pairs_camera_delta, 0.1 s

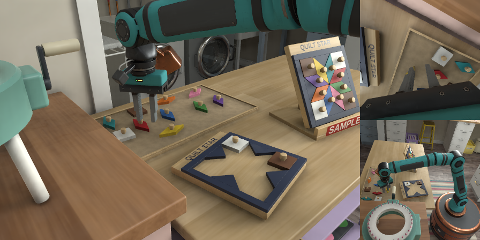R -86 -10 762, 4 89 46, -97 -9 24, 29. Base. Camera 418, -3 -89 -46

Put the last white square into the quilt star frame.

position x=-56 y=+0 z=+17 rotation rx=+0.5 ry=+8.7 rz=+5.0 | base forward=+0 left=+0 turn_left=+0.0
